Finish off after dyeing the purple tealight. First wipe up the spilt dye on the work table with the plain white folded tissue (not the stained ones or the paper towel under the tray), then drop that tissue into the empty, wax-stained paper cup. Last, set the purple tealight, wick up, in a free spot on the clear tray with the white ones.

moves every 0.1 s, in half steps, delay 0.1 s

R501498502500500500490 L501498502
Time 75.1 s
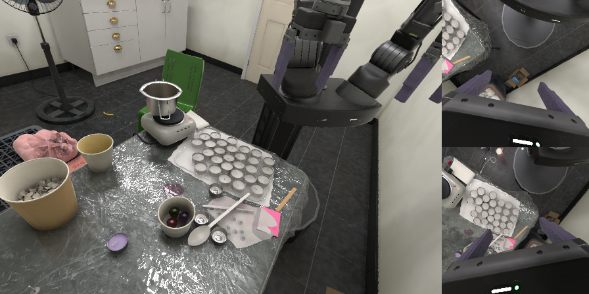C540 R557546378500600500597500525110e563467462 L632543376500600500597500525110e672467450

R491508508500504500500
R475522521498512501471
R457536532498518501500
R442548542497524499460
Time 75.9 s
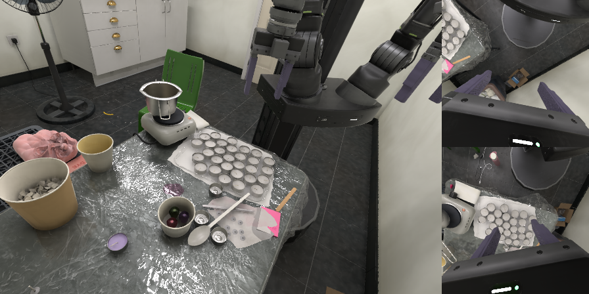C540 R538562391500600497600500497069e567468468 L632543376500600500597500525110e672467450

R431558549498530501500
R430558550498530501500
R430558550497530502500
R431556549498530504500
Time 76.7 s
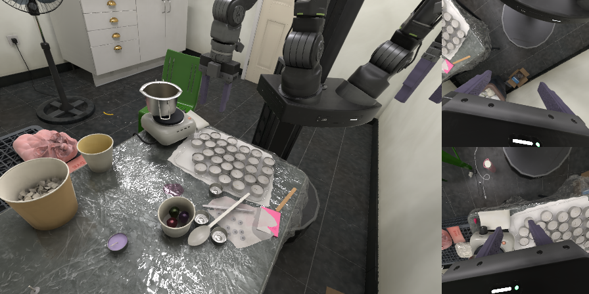C540 R507589413497600494588499453061e561466458 L632543376500600500597500525110e672467450

R444546538499524503500
R459532529499518503500
R477516517499510503500
R492504505
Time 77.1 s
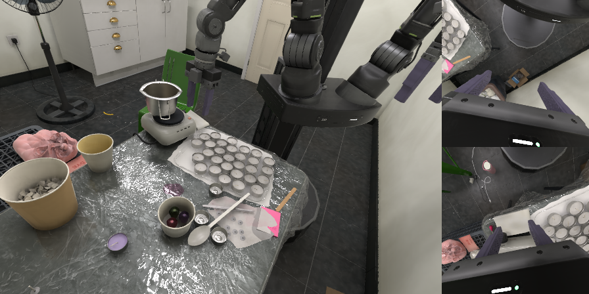C540 R496599421495600493579500439061e552468449 L632543376500600500597500525110e672467450

hold
hold
R501498502
hold
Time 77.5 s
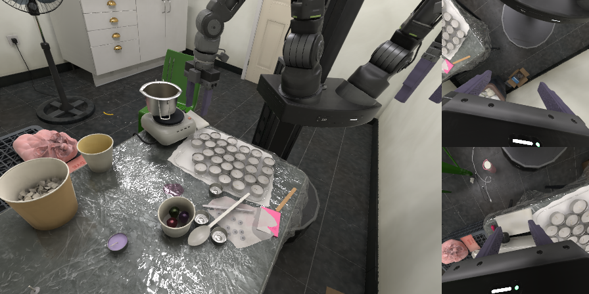C540 R495599421494600493579500438061e552468448 L632543376500600500597500525110e672467450

hold
R503498501
hold
hold
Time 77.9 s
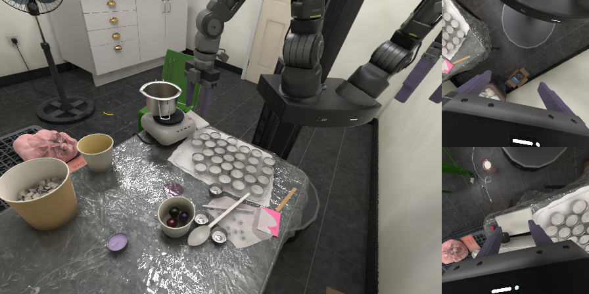C540 R495599421494600493579500438061e552468448 L632543376500600500597500525110e672467450

R503502501
R504522502499498498500
R505540504499496498500
R502542503
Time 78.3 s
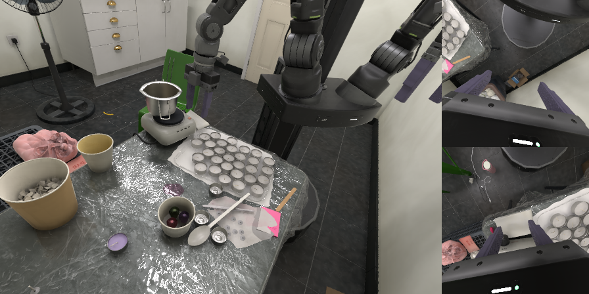C540 R496602421495600493579499439061e550469446 L632543376500600500597500525110e672467450

R502536503
R501528502498498501500
R501522502
R501512502501500502497
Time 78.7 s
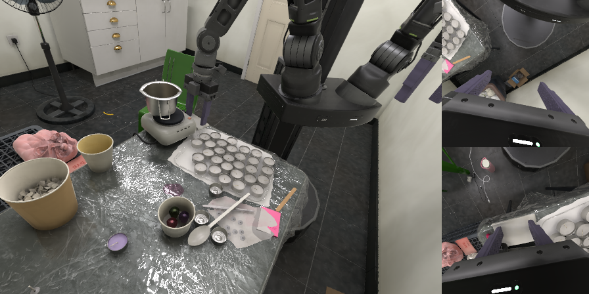C540 R496610422495600492580499440061e545472439 L632543376500600500597500525110e672467450

R501504502501500502490
R503504501500500500490
R503504501500500500490
R501504502500500500503
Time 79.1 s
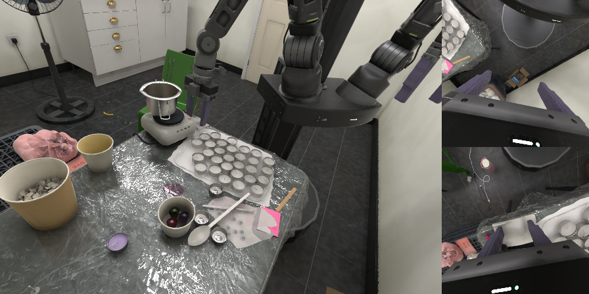C540 R496611422495600492580499440052e544472437 L632543376500600500597500525110e672467450

R503504501
R503504501
hold
hold
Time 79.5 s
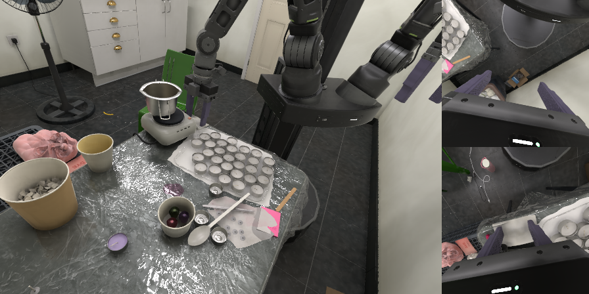C540 R496611422495600493580499440058e544472437 L632543376500600500597500525110e672467450

hold
hold
hold
R503504501500500500490
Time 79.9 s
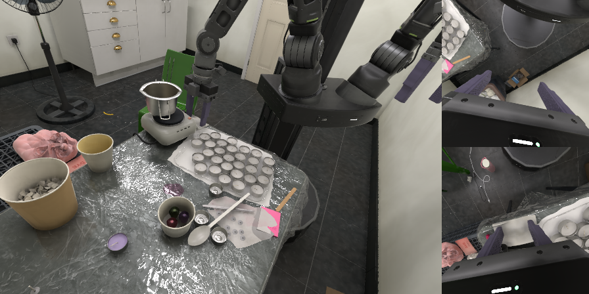C540 R496611422495600493580499440058e544472437 L632543376500600500597500525110e672467450

R503502501500500500490
R503502501500500500490
hold
R504502500500500500490
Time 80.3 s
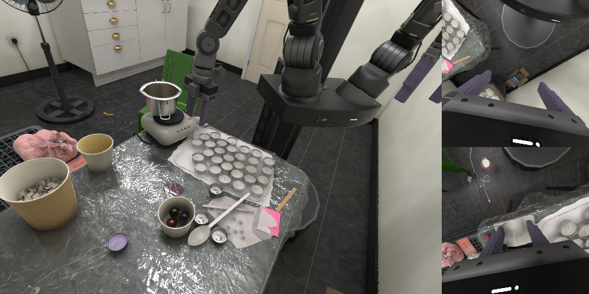C540 R496611422495600493580500440049e544472437 L632543376500600500597500525110e672467450

R504502500500500500490
R503502501500500500490
R503502501500500500490
R503502501500500500490
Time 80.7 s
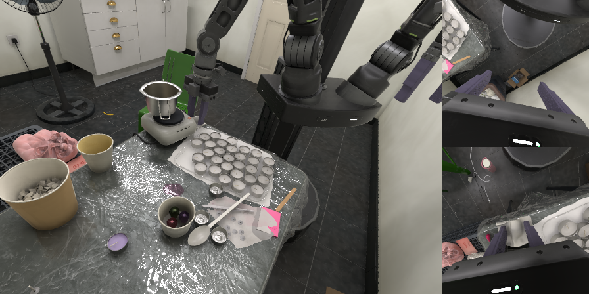C540 R496611422495600493580500440039e544472437 L632543376500600500597500525110e672467450

R504502500500500500490
R504502500499500498490
R503502501499500498490
R503502501500500500490
